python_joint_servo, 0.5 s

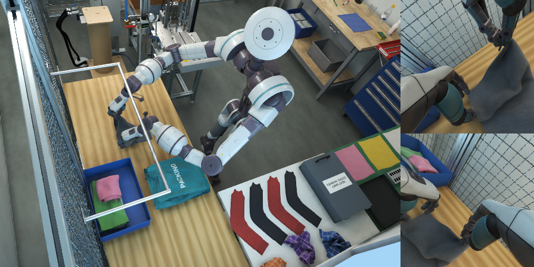R joints 46 41 -45 97 37 -63 22, 745 -221 135, 6 -5 -100, 95 29 4, 0, tips 20 46 153, 31 61 155, 7 64 155. L joints 55 20 -70 88 18 -71 63, 715 -55 47, 3 0 -100, -100 6 -3, 43, tips 21 -27 153, 30 -90 154, 6 -90 155. Torso joints 569. Base. Camera 949 876 1669, -36 -44 -82, -90 39 19
right.servo_j([0.805, 0.722, -0.787, 1.687, 0.647, -1.102, 0.390])
right.gripper.move(0.000)
right.move_thumb(0.020, 0.046, 0.153)
right.move_index(0.031, 0.061, 0.155)
right.move_middle(0.007, 0.064, 0.155)
left.servo_j([0.958, 0.356, -1.228, 1.542, 0.306, -1.234, 1.096])
left.gripper.move(0.043)
left.move_thumb(0.021, -0.027, 0.153)
left.move_index(0.030, -0.090, 0.154)
left.move_middle(0.006, -0.090, 0.155)
torso.move(0.569)
base.move(0.000, 0.000, 0.000)

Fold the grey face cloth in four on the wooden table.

right.servo_j([0.803, 0.722, -0.787, 1.687, 0.647, -1.102, 0.390])
right.move_thumb(0.025, 0.079, 0.139)
right.move_index(0.028, 0.041, 0.145)
right.move_middle(0.007, 0.052, 0.149)
left.servo_j([0.934, 0.316, -1.207, 1.550, 0.224, -1.370, 1.244])
left.move_thumb(0.021, -0.026, 0.153)
left.move_index(0.030, -0.089, 0.155)
